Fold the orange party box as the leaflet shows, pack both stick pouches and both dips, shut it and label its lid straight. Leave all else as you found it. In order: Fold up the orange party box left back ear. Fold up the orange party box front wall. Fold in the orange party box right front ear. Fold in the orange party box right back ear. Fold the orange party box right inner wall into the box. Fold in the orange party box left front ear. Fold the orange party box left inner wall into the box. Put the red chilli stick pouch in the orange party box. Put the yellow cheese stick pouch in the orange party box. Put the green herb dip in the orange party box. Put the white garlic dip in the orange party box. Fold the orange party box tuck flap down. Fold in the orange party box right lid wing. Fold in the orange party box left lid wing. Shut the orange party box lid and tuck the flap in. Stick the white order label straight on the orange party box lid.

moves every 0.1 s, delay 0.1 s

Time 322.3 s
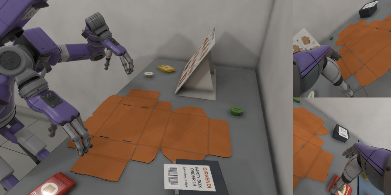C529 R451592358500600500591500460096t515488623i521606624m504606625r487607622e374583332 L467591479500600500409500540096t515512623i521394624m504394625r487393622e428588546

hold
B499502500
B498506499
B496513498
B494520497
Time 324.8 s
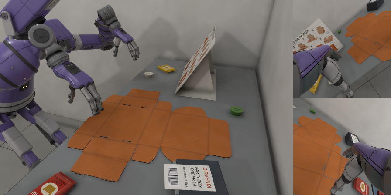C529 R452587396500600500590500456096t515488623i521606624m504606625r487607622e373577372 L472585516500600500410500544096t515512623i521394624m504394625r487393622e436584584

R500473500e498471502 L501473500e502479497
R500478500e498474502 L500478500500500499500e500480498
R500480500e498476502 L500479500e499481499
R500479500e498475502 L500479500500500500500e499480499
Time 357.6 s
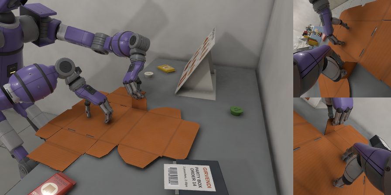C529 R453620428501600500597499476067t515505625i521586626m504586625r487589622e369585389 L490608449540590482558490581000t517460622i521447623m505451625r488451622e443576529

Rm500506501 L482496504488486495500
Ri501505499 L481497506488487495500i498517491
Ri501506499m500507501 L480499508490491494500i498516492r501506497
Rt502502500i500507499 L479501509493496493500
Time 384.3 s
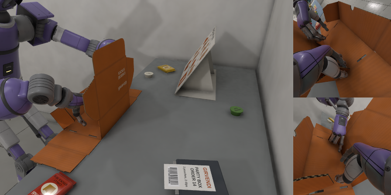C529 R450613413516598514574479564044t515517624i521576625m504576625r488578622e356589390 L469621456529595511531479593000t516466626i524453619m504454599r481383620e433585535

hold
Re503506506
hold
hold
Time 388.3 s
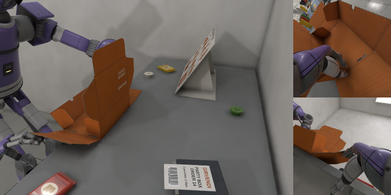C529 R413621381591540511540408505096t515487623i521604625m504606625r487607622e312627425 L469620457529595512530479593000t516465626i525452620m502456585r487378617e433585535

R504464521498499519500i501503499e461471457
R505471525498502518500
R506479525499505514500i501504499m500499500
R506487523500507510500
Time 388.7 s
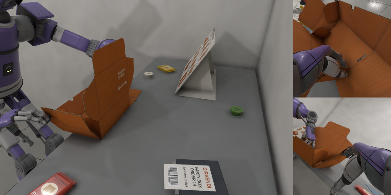C529 R413608390577563510563423508096t515487623i521605624m504607625r487607622e296615407 L469620457529595512530479593000t516465626i525452620m502456585r487378617e433585535

R507491523500509507500
R509495523500514506500
R511498522500518506500
R512500522500520506500
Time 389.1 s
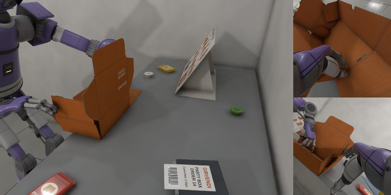C529 R416605400570571498571430497096t515487623i521607624m504606625r487607622e296615407 L469620457529595512530479593000t516465626i525452620m502456585r487378617e433585535

R510501519500517505500i501500500
R506501511500510503500
R504502503500503502500i501499500
hold
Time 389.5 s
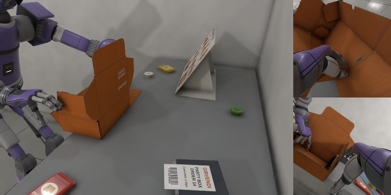C529 R418604406565574484572433482096t515487623i521607624m504606625r487607622e310628428 L469620457529595512530479593000t516465626i525452620m502456585r487378617e433585535

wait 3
Ri502499500
Ri502497500
Ri502496501
Ri501494502
Ri501493502
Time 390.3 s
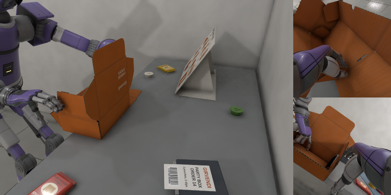C529 R418605406565575484573433482096t515487623i521605623m504606625r487607622e310628428 L469620457529595512530479593000t516465626i525452620m502456585r487378617e433585535

Ri501491503
Ri501491502
Ri501492502
Ri501492502
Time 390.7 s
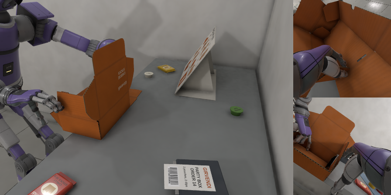C529 R418605406565575484573433482096t515488623i521598626m504606625r487607622e310628428 L469620457529595512530479593000t516465626i525452620m502456585r487378617e433585535

Ri501492502
Ri501494502
Ri501497500
Ri501499500
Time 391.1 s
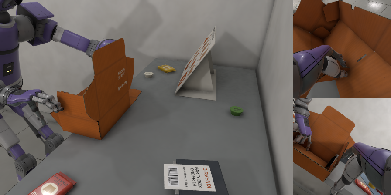C529 R418605406565575484573433482096t515488623i520593627m504606625r487607622e310628428 L469620457529595512530479593000t516465626i525452620m502456585r487378617e433585535

Ri501501499
Ri501501500
Ri501502500
hold
hold
Ri502502499
Ri502503499
hold
hold
Ri501503500
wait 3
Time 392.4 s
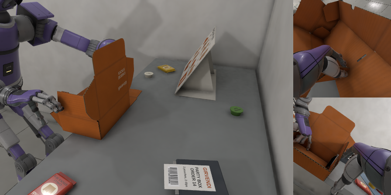C529 R418605406565575484573434482096t515488623i521596627m504606625r487607622e310628428 L469620457529595512530479593000t516465626i525452620m502456585r487378617e433585535

hold
Ri501502499e497498495
Ri500503499e492493483
Re488489473
Ri500502500e487486470
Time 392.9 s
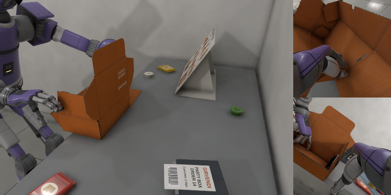C529 R418605406564575484573434482096t515488623i520597626m504606625r487607622e307625422 L469620457529595512530479593000t516465626i525452620m502456585r487378617e433585535

Ri501502500e489485470
Re492487476
hold
hold
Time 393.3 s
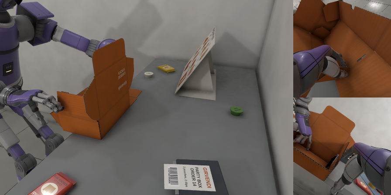C529 R418605406565575484573434483096t515488623i520598626m504606625r487607622e304621413 L469620457529595512530479593000t516465626i525452620m502456585r487378617e433585535

Ri501502499
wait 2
Ri501501500
Ri501501500
R502501500500501500500t500507501i501498501m500497500r500498500
R505500506500507500500t500510501i501496500m500491500r500492500
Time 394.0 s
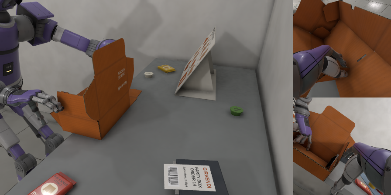C529 R418605406565575484573434483096t515488623i520598626m504606625r487607622e304621413 L469620457529595512530479593000t516465626i525452620m502456585r487378617e433585535

R509499512500514499500t500509501i500497499m500489500r500488500
R512498514499515499500t500506500i501499499m500494500r500495500
R514497514499510499500t500505501i501502500r500495500
R515496510499502498500t500502500i502502500m500498500
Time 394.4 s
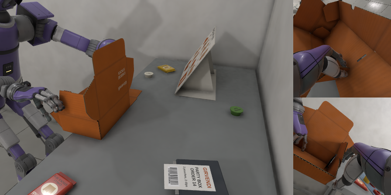C529 R421604410562574473567432470082t515498624i520593625m504596625r488597622e315629431 L469620457529595512530479593000t516465626i525452620m502456585r487378617e433585535

R516496506499494498500
R516498503499488500500i503500499
R516498503500484501500
R515499503501482503500 Lt504484496m500500498r491506503
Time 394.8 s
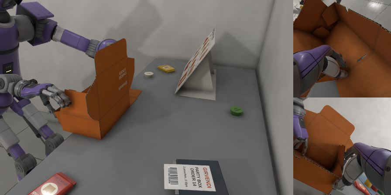C529 R426602412565572476567430475081t515498624i519594625m504595625r488595622e317628427 L469620457529595512530479593000t516465626i525452620m502456585r487379617e433585535

R514500502501480504500t501502501i504501500 Lt505484496m500500497r489509505
R513501502501480506500 Lr490512506
R512502502501481507500i504500500 Lr492513505
R511504502500482509500t501504501i503500501 Lr498510503
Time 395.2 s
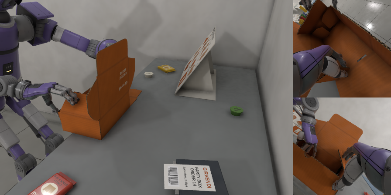C529 R431601414566575494575434493083t514497624i521595625m504594625r488595622e318619408 L469621456529595512531479593000t516465627i525452620m502456582r477383620e433585535

R509506503500484511500 Lr503504501
R508508503499486514500t501506501i502499501
R508509504498488516500t501505501i500498501r500499500
R508509504497490517500t500509501i499495500m500497500r500494500
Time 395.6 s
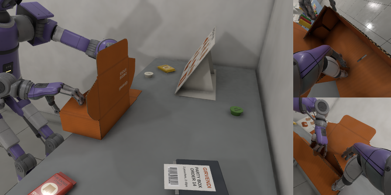C529 R433603416550586508585449514084t515496624i523596625m504594625r488595622e325605391 L469620456529595513530478593000t517465627i525452620m502456582r475387621e433584535

R508510504497492518500i498494500
R508512503496495519500
R508513502496497518500t499509501
R506511501497499513500t499512501i500496501m500497501r500497500
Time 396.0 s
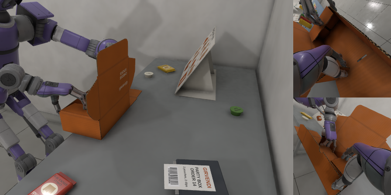C529 R434606418530595507592469524079t516498624i521590625m504592625r487590622e334600389 L469620456529595513530478593000t517465626i525452620m502456582r475387621e433584535

Rt499510501
Rt499508500i500499500
Rt499505501i500502500
Rt499503500m500501499
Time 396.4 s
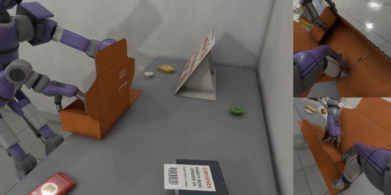C529 R435608418519598505595480525073t516501625i521587626m504590626r487590621e340598389 L469620456529595513530478593000t517465626i525452620m502456582r475387621e433584535

Rt499502500i500503499
R497505499499498507500t499502500
R491506499497496513500t499501500m500501500
R489505497497491511500i500503500m500503500r500505500
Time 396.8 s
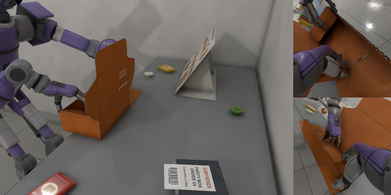C529 R434608418516599504595483526074t515501625i521590625m504590625r487590621e341597388 L469620456529595513530479593000t517465626i525452620m502456582r475387621e433584535

R491503494498486506500t500498500i500504501m500504501r500505500
R492502491499483503500t500498500r500504500
R496502494500488502500i500501500
hold
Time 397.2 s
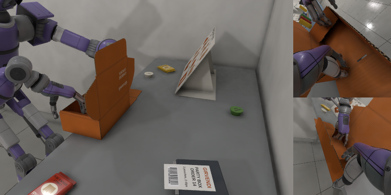C529 R429609416506600502588494546080t515500625i521595626m504595626r487598621e341593386 L469620456529595513530479593000t517465626i525452620m502456582r475387621e433584535

Rr500498501
R502501499500500500500r500497501
R501501498500496500500m500499500
R500502495500491501500r500497501
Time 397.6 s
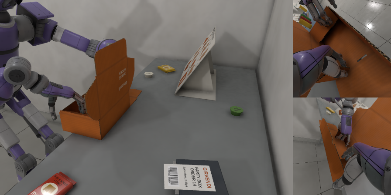C529 R429609416506600502587494549080t515499625i521594625m504595626r487597622e341593386 L469620456529595513530478593000t517464626i525452620m502456582r475387621e433584535

R499503493500488501500r500496500
R499503493500487501500
R500503492500485501500
R503503490500483501500r500496500
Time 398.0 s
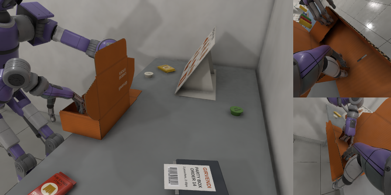C529 R428609414505600503579494562081t515499625i521594625m504595626r487596621e342592385 L469620456529595513530479593000t517464626i525452620m502456582r475387621e433584535

R510503488500483501500
R519503488499487502500m500497499
R523502488498490500500
R524502489496490497500r500498501
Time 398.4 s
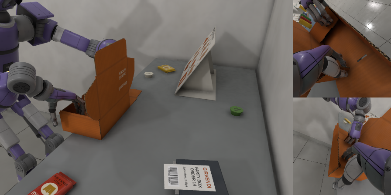C529 R432609409503600503561496579080t515499625i521594625m504595625r488594621e352588388 L469620456529595513530478593000t517464626i525452620m502456582r475387621e433584535

R520502491494491493500m499499500r500499501
R515502494492491489500
R512501496491491487500
R511501496491491486500r500502500
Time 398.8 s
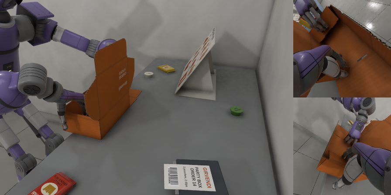C529 R439609406513599497550496587080t515499625i521594625m504594625r488593622e356586389 L469620456529595513530479593000t517464626i525452620m502456582r475387621e433584535

R511502496491491486500m500500501r500502499
R510502496491491486500
R508502497494493490500m500501500
Ri500498500
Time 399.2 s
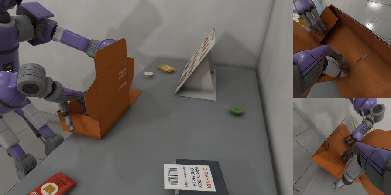C529 R444609405534593487537499593080t515499625i521595625m504594625r488594622e354588389 L469620456529595513530478593000t517464626i525452620m502456582r475387621e433584535

hold
hold
R502503500t500503500m500496501r500496500
R503505501t500504500m500495501r500494500
R503506501t500504500m500495500
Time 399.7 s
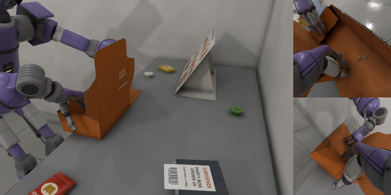C529 R445609405538592487534500594078t515501625i521595625m504593625r488593621e354589389 L469620456529595513530478593000t517464626i525452620m502456582r475387621e433584535

R503506501499500501500t500504500m500495500r500494500
R503506501t500504500m500495500r500494500
R503506501t500504500m501500500
R503506501500501501500t500504500r500495500
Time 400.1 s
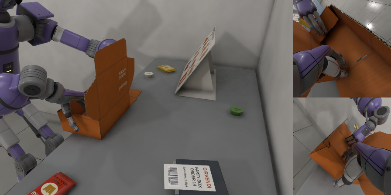C529 R446611406538592486534500594071t515506625i521594625m503588625r488585621e354589389 L469620456529595513530479593000t517464626i525452620m502456582r475387621e433584535

R503506501t500504500r500495500
R503506501t500504500r500495500
R503507500499500501500t500504500r500495500
R503507500t500504500r500495500
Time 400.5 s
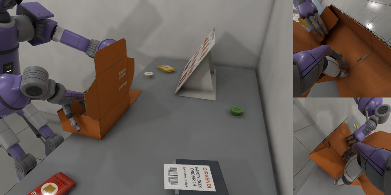C529 R446612406537592486535500594068t515509625i521594625m504589625r488580621e354589390 L469620456529595513530479593000t517464626i525452620m502456582r475387621e433584535

R502506501t500504500r500495500
R502507501r500501500
R503507500500500502500t500503500
R502508498t500503500m500501500
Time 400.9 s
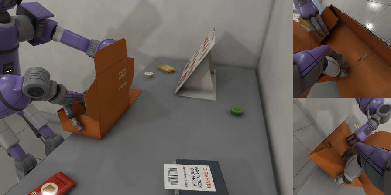C529 R447613407537592485535501594063t515514625i521594625m504589625r487577621e355590390 L469620456529595513530478593000t517464626i525452620m502456582r475387621e433584535

R501507496t500503500
R501507495499501501500t500503500
R501508495499501502500t500503500r500500501
R501509494t500503500
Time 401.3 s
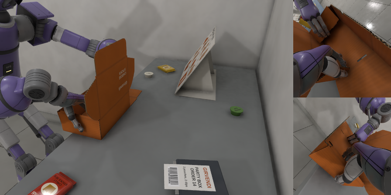C529 R447614407537592486535501594061t515517625i521594625m504591625r487581621e355590390 L469620456529595513530478593000t517464626i525452620m502456582r475387620e433584535

R501509494t500503500m500499500r500500501
R500509493499501502500m500499500r501500500
R500510493t500502500m500499500
R501511492t500502500m500499501r501500500
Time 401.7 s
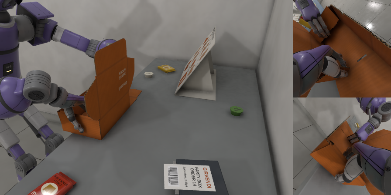C529 R447615406537592486535501594059t515520625i521594625m504594625r487585622e355590390 L469620457529595513530479593000t517464626i525452620m502456582r476387620e433584535

R500511492499501503500t500502500m500499501r501499500
R500511492t500502500m500499501r501499500
R500511492498501503500t500502500m499500500r501499501
Ri500498501
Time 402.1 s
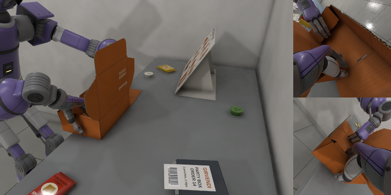C529 R446616405536592486534501594060t516522625i521596625m505597625r486591620e354590390 L469620457529595513530479593000t517464626i525452620m502456582r476387620e433584535

R500510493t499502500i500497501m499500500
Rr501498501
R501510494t500502500i500497501m500499500
Rm500499500
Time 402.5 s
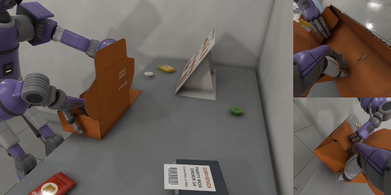C529 R446616404537592486534501594060t515524625i521599625m504600625r486593621e354590390 L469620457529595513530479593000t517464626i525452620m502456582r476387620e433584535

Rr502497501
Rt500502500i500496501r502497501
Ri500496501
hold
R501508495t500501500r501497501
Rt500501500i500496501
R500508494t500502500
Rm499499500
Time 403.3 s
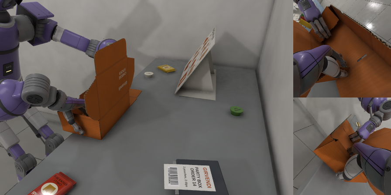C529 R446617404536592486535501594058t515527625i521601624m505600625r486596620e354590390 L469620457529595513530479593000t517464626i525452620m502456582r476387620e433584535

Rr502497501 L500519503
Rt500501500
Rm500499500
Rt500502500
Rr501497501
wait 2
Rt499502499
hold
Rt500501500
Rt501511496i500486502m500494500r502495501
Rt503527489i500476503m500489501r502492501
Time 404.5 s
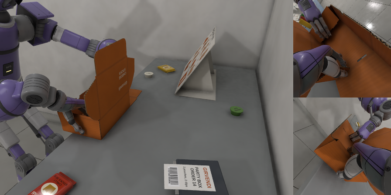C529 R446617404536592485535501594054t515532624i521601624m505600625r486598620e354590390 L469620457529595513530479593000t517464626i525452620m502456582r476387621e433584535

R500507494t505538479i500468501m500484500r502490501
R500507495t505536480r502489502
Rt505535481i499470501
Rm499487500r502489501
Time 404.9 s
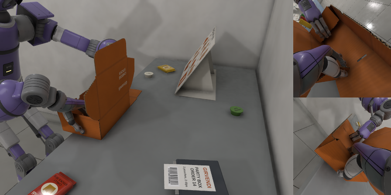C529 R446617403535592485535502594048t515534623i521597624m505597625r486596621e354590390 L469620457529595513530479593000t517464626i525452620m502456582r476387620e433584535

R500506495m499488500
hold
hold
R500506494
hold
hold
hold
hold
hold
R499506494
hold
hold
hold
R499506493t506534482i500472501
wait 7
R499506492
hold
hold
R498506492t506533483m499488499
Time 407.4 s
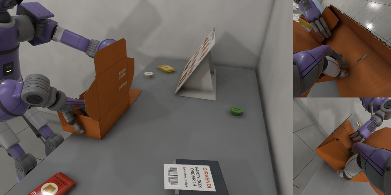C529 R446617403535592485535502594048t515535623i521598624m505597625r486596620e354590390 L469620457528595513530479593000t517464626i525452620m502456582r476387620e433584535

hold
hold
hold
hold
hold
hold
hold
R498506492
hold
hold
Rt507532484r501489501
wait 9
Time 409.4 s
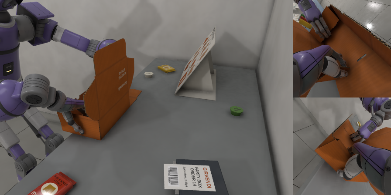C529 R445617403535592484534503594048t515535623i520598624m504597625r485596620e353590390 L469620456529595513530478593000t517464626i525451620m502456582r476386620e433584534

hold
hold
hold
hold
hold
hold
hold
hold
hold
hold
Rt507531485i499473501m499488499r502489501
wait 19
Rt506531485r503489501
hold
hold
hold
hold
hold
hold
hold
hold
hold
hold
hold
Ri500474501m498489499r502489501
hold
hold
R499505492500501500500
R499504492499501499500
R500502492499501499500
R500501492499501498500
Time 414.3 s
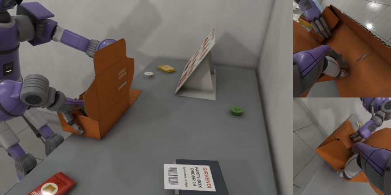C529 R445617403537592484534503594048t515535623i520598624m504597625r486596620e353591390 L469620456529595513530479593000t517464626i525451620m502456582r476386620e433584534

R500500493499501498500
R500499493500502498500
R501500493
R501502494501501501500
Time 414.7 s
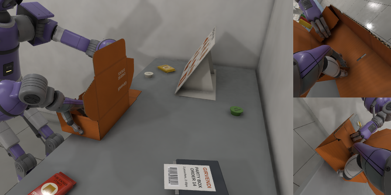C529 R445617402539590482535504594048t516534623i520597624m504597625r486595621e352591389 L469620456529595513530478593000t517463626i525451620m502456582r477385620e433584534

R500503494501501503500
R500504494502502503500
R500505494502502503500
R499506494502501503500
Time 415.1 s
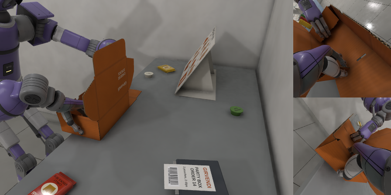C529 R445617402537591483535504594048t516534623i521597624m504597625r486595621e353591390 L469620456529595513531478593000t517463626i525451620m502456582r477385620e433584534

hold
hold
R500505494500501500500
R500504494499501499500
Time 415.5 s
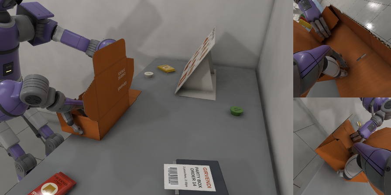C529 R445617402535592484535503594047t515535623i520597624m504597625r486596620e353591390 L469620456529595513531478593000t517463626i525451620m502456582r477385620e433584534

R501502494499501499500
R501501494500501498500
R501500494500501497500
R501499494t504531485i500475501m499488499
